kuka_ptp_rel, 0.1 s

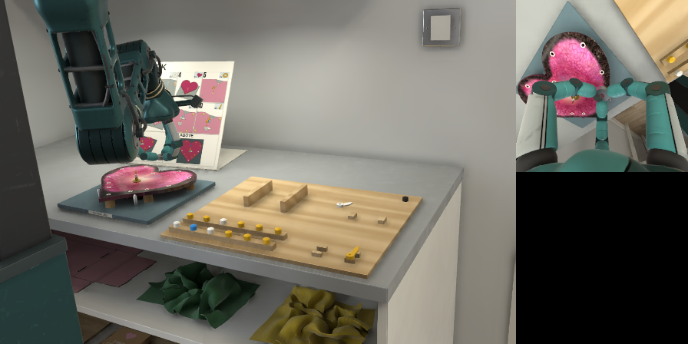R joints -35 10 108 -10 -79 -168, 426 216 963, 0 -1 -100, -94 -35 0, 19, tips 0 -19 136, 15 9 136, -15 9 136. Torso joints 800. Base. Camera -411 -641 1314, 77 55 -32, 56 -82 -7

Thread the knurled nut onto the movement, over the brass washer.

PTP_REL {A1 -2.41, A2 1.81, A3 -4.10, A4 0.25, A5 2.39, A6 -0.24}
GRIP(4.1)
SET_middle({middle_x -1.0, middle_y 0.0, middle_z 0.0})
